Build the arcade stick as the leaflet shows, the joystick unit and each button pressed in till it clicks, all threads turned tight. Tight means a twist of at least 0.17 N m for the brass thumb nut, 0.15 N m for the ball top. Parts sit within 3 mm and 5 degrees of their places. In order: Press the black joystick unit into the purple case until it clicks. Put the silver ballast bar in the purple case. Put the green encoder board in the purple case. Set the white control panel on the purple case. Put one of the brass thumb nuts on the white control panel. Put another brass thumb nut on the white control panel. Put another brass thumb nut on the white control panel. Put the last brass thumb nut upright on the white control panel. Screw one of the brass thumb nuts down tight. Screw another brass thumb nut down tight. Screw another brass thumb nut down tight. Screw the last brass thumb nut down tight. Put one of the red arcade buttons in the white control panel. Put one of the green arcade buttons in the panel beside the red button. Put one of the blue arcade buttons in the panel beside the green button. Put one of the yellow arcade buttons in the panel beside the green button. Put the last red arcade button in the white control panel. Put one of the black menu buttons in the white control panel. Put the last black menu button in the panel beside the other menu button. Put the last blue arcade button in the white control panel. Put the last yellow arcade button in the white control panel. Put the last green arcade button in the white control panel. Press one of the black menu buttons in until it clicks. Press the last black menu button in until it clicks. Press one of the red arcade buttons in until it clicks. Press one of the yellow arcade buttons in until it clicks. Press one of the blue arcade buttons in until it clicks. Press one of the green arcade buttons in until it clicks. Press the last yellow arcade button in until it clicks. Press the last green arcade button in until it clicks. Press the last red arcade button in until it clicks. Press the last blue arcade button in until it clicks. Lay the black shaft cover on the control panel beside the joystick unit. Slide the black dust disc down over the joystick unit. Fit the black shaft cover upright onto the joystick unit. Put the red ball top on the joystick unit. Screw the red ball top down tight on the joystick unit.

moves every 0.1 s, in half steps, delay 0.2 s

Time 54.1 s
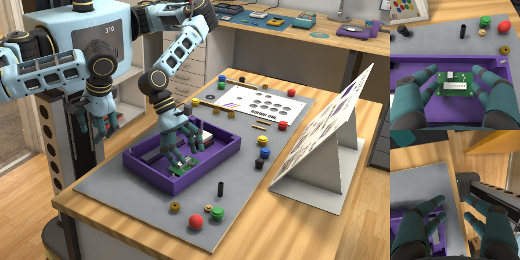C531 R438632467482597517426476563034t519475631i519525631m481525631r481475631e374593441 L497652472545580461434500425059t519538631i519462631m481461631r481539631e505579557

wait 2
Lt500504501i500495501m500496501r500504501
Lt500513502i500486502m500487502r500513502
Lt500520502i500477501m500478501r500522501
Lt500524499i500476499m500476499r500524499
hold
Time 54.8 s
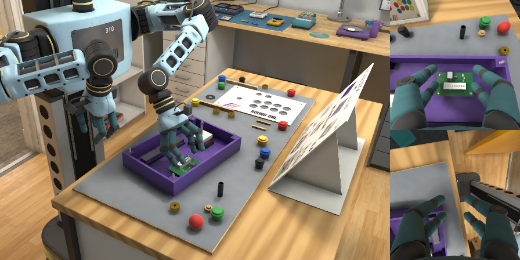C531 R438632467482597517426476563034t519475631i519525631m481525631r481475631e374593441 L497652472545580461434500425074t519545633i519455633m481455633r481545633e505579557

hold
Li500496499
hold
R503500501t500498500i500502500m500502500r500498500 L499496503
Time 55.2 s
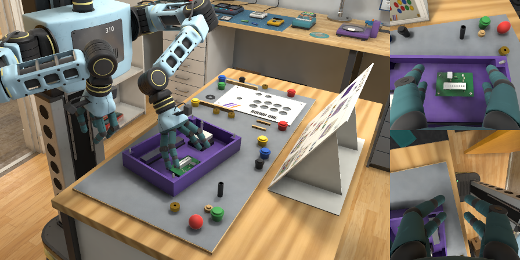C531 R438632467482597517426476563034t519475631i519525631m481525631r481475631e374593441 L497652472545580461434500425112t519566631i519435631m481435631r481565631e505579557

R516504490497496499500 L499478504
R534508477495492498500r500498500 L503456508498498501500
R558516460488486496500 L520436525498492505500
R578522446482478492500 L538426546496486512500
R594526436477470489500 L558436573496478518500
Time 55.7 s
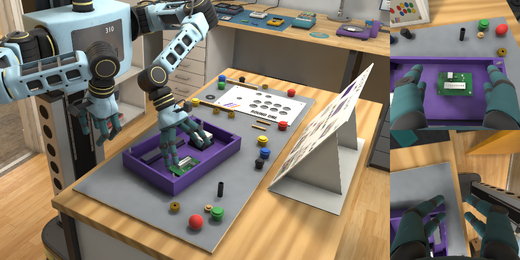C531 R441633464483597515424477561037t519473631i519527631m481526631r481474631e379593441 L498647473545580461435500424112t519566631i519434631m481434631r481566631e506576560

R601528432473464489500 L573452591494472524500t500494500i500506500m500506500r500494500
R602532429469460490500e579496512 L583472600494464525500t500488500i500512500m500512500r500488500
R602532429467458491500 L586486603494460530500t500488500
R602534429466458493500 L584498604496456531500t500489500i500510500m500511500r500489500e533510605
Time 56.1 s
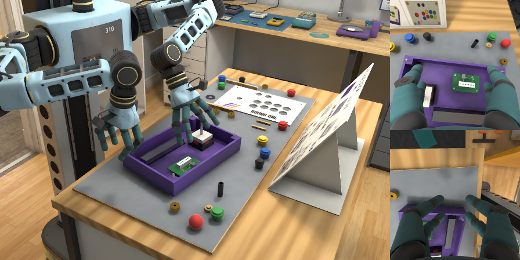C531 R458638452486599499413488548037t519473631i519527631m481527631r481473631e393594442 L508637485541584464446490416110t519563631i519437632m481437632r481563631e515572577

R600536428466460495500 L585504606496452531500t500489500i500510500m500510500r500489500e526518603
R596538431469464496500 L585510606497448533500t500489496i500510499m500511499r500489498e518520598
R590540436471470498500 L587516605497446533500t500489490i500510495m500510494r500489493e512524591
R571538449478478497500 L586518603499444532500t500485484i500510489m500511488r500488487
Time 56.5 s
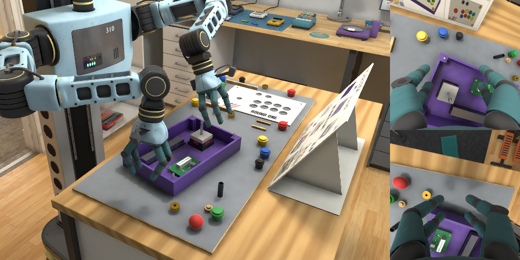C531 R477645438491597479404497526038t519473631i519527631m481527631r481473631e407594446 L524636504533590471474479406082t519548631i519450632m481450632r481550631e520575597

R548534463484484497500 L584520604501442532500t500495491i500514484m500514484
R527522480 L581522602502442529500t500495493i500505491m500505491
L583526602503442526500t500497496i500506493m500505493r500495493
L583528602507444525500t500497499i500502500m500501500r500497499
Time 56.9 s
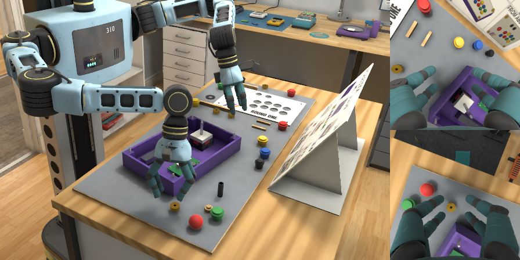C531 R489651429495594467401499514038t519473631i519527631m481527631r481473631e415596450 L539640522523595479512476404055t519535618i519464621m481465620r481537620e521580612

R497500499 L581530601506444523500t500490497i500515496m500515496r500485496
L580532599507446521500t500497499i500505499m500505499r500495499e497514522
L580534599509448518500t500492496i500512495m500513495r500488495
L580536599511452517500t500504500i500496498m500495499r500505499
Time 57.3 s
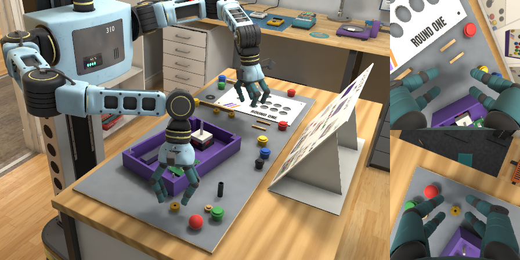C531 R490652428496594466401500513038t519473631i519527631m481527631r481473631e416596450 L554645541513598488548483414041t518528615i519471617m481471617r481529617e520584620

L579538597510456516500i500495499
L576540594508460512500
L572540587507466508500
L555538571506476504500r500501500
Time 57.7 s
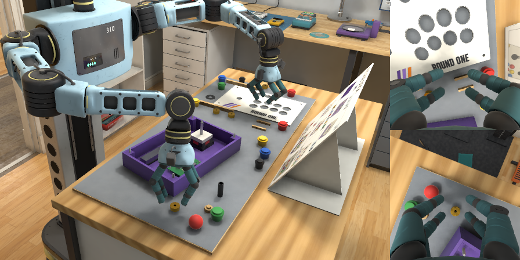C531 R490652428496594466401501513038t519473631i519527631m481527631r481473631e415596450 L569652558503600496572495431042t519530614i519471615m481471615r481529615e520587621

L540534552505484502500
L521520529
hold
hold
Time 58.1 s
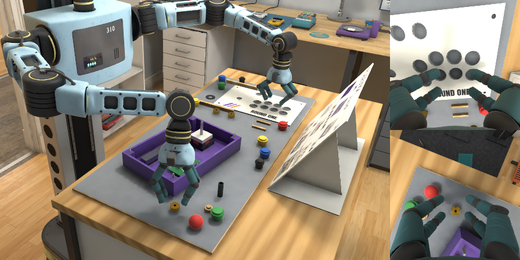C531 R490652428496594465401501513038t519473631i519527631m481527631r481473631e415596450 L579659571499600499582500443046t519531615i519469615m481469615r481531615e520590619

hold
hold
hold
L495498498
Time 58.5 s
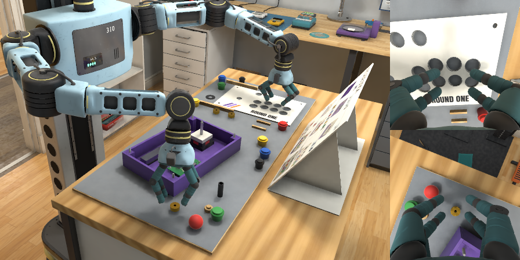C531 R490652428496594466401501513038t519473631i519527631m481527631r481473631e415596450 L579659571500600500582500443046t519531615i519469615m481469615r481531615e520590619

R496500499 L494498496
hold
hold
R496498499
hold
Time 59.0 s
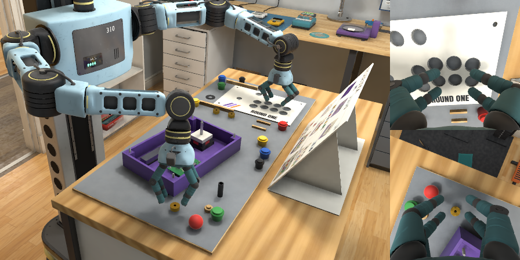C531 R490652428496594466401501513038t519473631i519527631m481527631r481473631e415596450 L579659571500600500582500443046t519531615i519469615m481469615r481531615e521590619

hold
L496518501
L496536501502498499500
L496540501
L497528499
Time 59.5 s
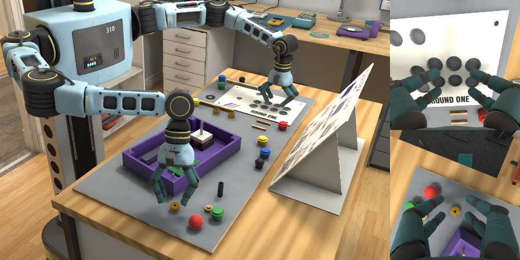C531 R490652428496594466401501513038t519473631i519527631m481527631r481473631e415596450 L579663571500600500582500443046t519531615i519469615m481469615r481531615e521591619

L496518499
L496512501
L496508501
L498506501
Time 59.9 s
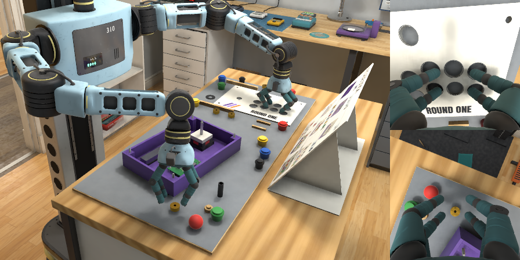C531 R490652428496594466401501513038t519473631i519527631m481527631r481473631e415596450 L579667571500600500583500444046t519531615i519469615m481469615r481531615e521593618

L498506501
hold
Lt500491494i500509494m500509494r500491494
Lt500491496i500513495m500513495r500487495
L498506501t500488494i500520491m500519491r500481491
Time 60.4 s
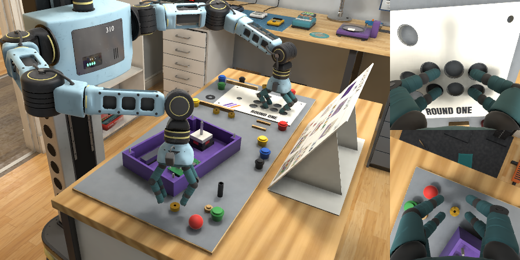C531 R490652428496594466401501513038t519473631i519527631m481527631r481473631e415596450 L579667571500600500583500444045t519531614i519469615m481469615r481531615e521593618

Lt500496500i500513496m500510497r500488496
Lt500494495i500514491m500511492r500486491
Lt500493494
Lt500492494i500515490m500512491r500485490
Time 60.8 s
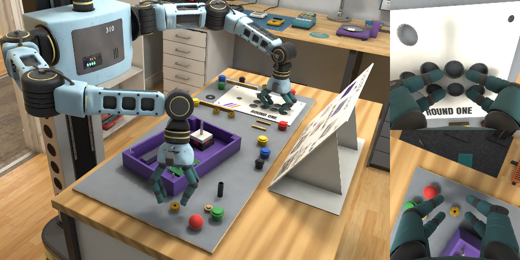C531 R490652428496594466401501513038t519473631i519527631m481527631r481473631e415596450 L579667571500600500583500444033t519523611i519474612m481477611r481526612e521593618

Lr500484490
L498500501t500492495i500516491m500513492
hold
L498498501t500491494i500517489m500515490r500483489
L498496501i500518489r500482489
L498494501t500490493i500519488m500516489r500481488
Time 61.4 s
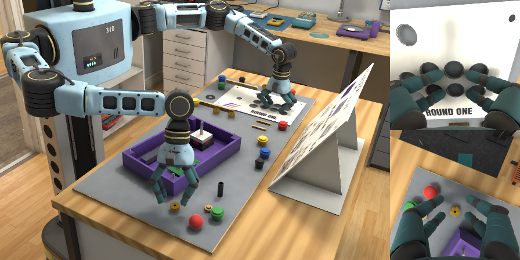C531 R490652428496594466401501513038t519473631i519527631m481527631r481473631e415596450 L579668571500600500583500444033t519523609i519474610m481477610r481526610e521593618

L498492501
L496490501
Lt500489493i500520487m500518488r500480487
Li500521486m500518487r500479486
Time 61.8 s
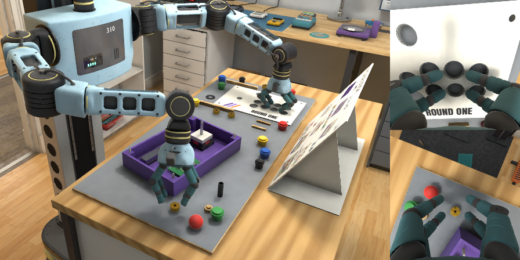C531 R490652428496594466401500513038t519473631i519527631m481527631r481473631e415596450 L579667571500600500583500444033t519523609i519474610m481477610r481526610e521593618

hold
Lt500488492i500522485m500519486r500478485
Li500523484m500520485
R492492496502498499500 L497488499t500487491i500523483r500477484
R487478488504496501500 L497472499m500521484
R479458476507490502500 L489450493500504500500e499476498
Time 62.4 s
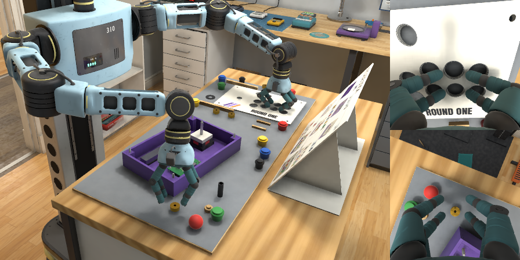C531 R490652428496594466401500512038t519473631i519527631m481527631r481473631e415596450 L579667571500600500583500444033t518523609i519474611m481476610r481526610e521593619

R469442467511482500500 L479428482501508502500e496472501
R463432462515478499500 L459420464501514502500e497470499
R462428459516476498500 L439426441501522502500e500476494
R465434462516478498500 L422438426503532501500e500476487
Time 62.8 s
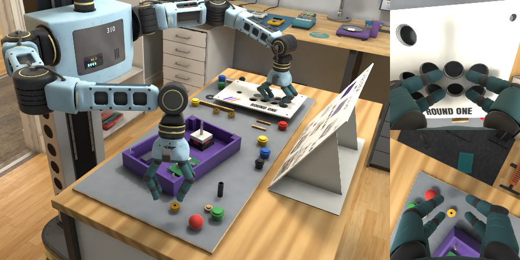C531 R486643423499596471400500503038t519473631i519527631m481527631r481473631e410593447 L576656568501600500580499440033t518523609i519474611m481476610r481526610e520588620

R471444466513482500500 L415450416503538501500e503478478
R479460478 L409458414501542502500e506478468
L406464410501546502500e505480462
L406468410501550502500e506482453
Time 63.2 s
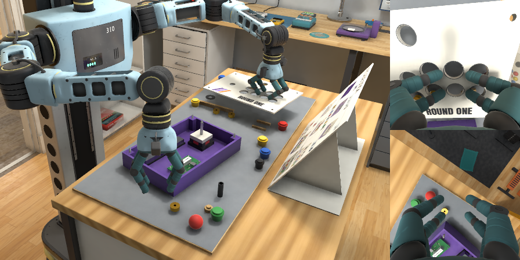C531 R481632417502598479400500491038t519473631i519527631m481527631r481473631e405589446 L562647554501600500565499424033t518523609i519474611m481476610r481526610e520584618

R496498499500500500500 L405472409501554504500e507482442
L406476409501556504500e506482439
L406478409501558502500e503484433
L406480410501558502500e501486427
